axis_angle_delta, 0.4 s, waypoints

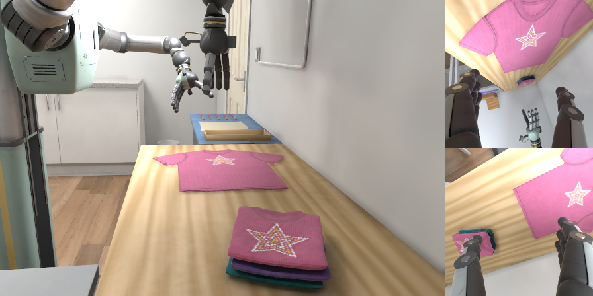R 499 -197 310, 0 0 -100, 32 95 -1, 126, tips 0 -75 145, 23 74 147, 0 74 147, -23 74 147. L 461 221 214, 18 -74 -64, 95 -4 31, 126, tips 0 76 145, 23 -74 147, 0 -74 147, -23 -74 147. Base. Camera 402 -1136 398, 13 96 -27, 99 -13 3

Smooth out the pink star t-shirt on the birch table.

right position: 0.0 -0.1 0.1; rotation: 0.97 -0.24 0.03 0.1
left position: -1.9 -8.1 -4.3; rotation: 0.72 0.69 -0.11 24.4
base: 0.0 0.0 0.0
